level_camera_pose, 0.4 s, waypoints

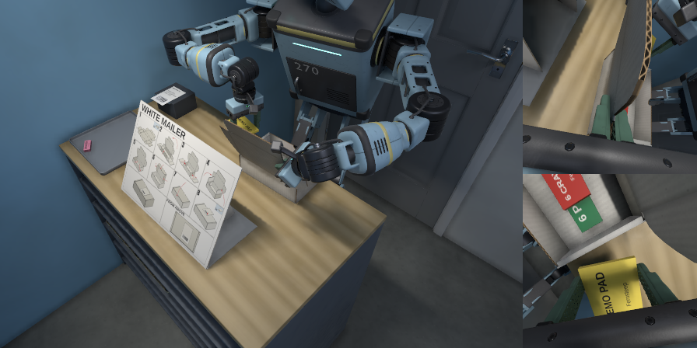R -62 727 942, -1 100 1, -83 0 -55, 73. L 44 668 702, -39 65 66, 62 -35 71, 3. Base. Camera 836, -1 71 71, 100 2 0
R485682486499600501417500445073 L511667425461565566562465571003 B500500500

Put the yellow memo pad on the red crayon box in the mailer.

R507682467499600500428500430063 L511667425461565566562465571000
